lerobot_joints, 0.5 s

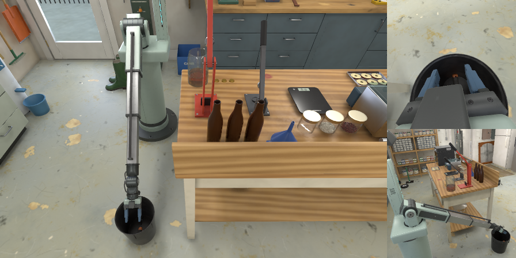R joints -3 58 271 271 -3 -10 -1, 1095 48 304, 74 3 -67, 8 -100 5, 64. Camera 1597 402 1588, -69 0 -72, 0 100 0
{"j1.pos": -2.8, "j2.pos": 58.2, "j3.pos": 270.6, "j4.pos": 270.6, "j5.pos": -3.0, "j6.pos": -10.3, "j7.pos": -0.6, "grip.pos": 68}

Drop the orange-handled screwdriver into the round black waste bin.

{"j1.pos": -2.9, "j2.pos": 64.0, "j3.pos": 248.8, "j4.pos": 248.7, "j5.pos": -1.5, "j6.pos": -32.1, "j7.pos": -2.3, "grip.pos": 100}
